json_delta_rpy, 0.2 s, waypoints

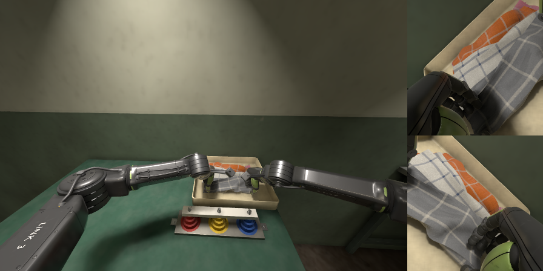R 564 -187 833, 7 3 -100, 99 14 8, 28, tips 15 25 124, 21 68 125, 4 69 125, -12 69 121, -28 71 109. L 569 -6 834, 3 -2 -100, -99 17 -3, 33, tips 15 -23 125, 21 -70 126, 4 -71 126, -13 -71 122, -28 -73 110. Base. Camera 115 2 1306, 90 4 -44, 4 -100 0

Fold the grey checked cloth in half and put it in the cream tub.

{"right": {"position": {"x": 0.1, "y": 0.1, "z": -2.4}, "rotation": {"roll": -0.5, "pitch": -0.3, "yaw": -0.5}, "thumb": {"thumb_x": 0.0, "thumb_y": -0.2, "thumb_z": -0.1}, "index": {"index_x": 0.0, "index_y": 0.7, "index_z": 0.1}, "middle": {"middle_x": 0.0, "middle_y": 0.1, "middle_z": -0.3}, "ring": {"ring_x": 0.0, "ring_y": -0.3, "ring_z": 0.0}, "little": {"little_x": 0.1, "little_y": -0.2, "little_z": 0.0}}, "left": {"position": {"x": 0.5, "y": -0.1, "z": -4.5}, "rotation": {"roll": 0.0, "pitch": -0.6, "yaw": -0.1}, "grip": 0.35, "thumb": {"thumb_x": 0.1, "thumb_y": 0.3, "thumb_z": 0.1}, "index": {"index_x": 0.0, "index_y": -0.1, "index_z": 0.1}, "middle": {"middle_x": -0.1, "middle_y": 0.7, "middle_z": -0.3}, "ring": {"ring_x": 0.0, "ring_y": 0.3, "ring_z": -0.1}, "little": {"little_x": 0.1, "little_y": -0.2, "little_z": 0.0}}, "base": {"forward": 0.0, "left": -0.2, "turn_left": 0.0}}
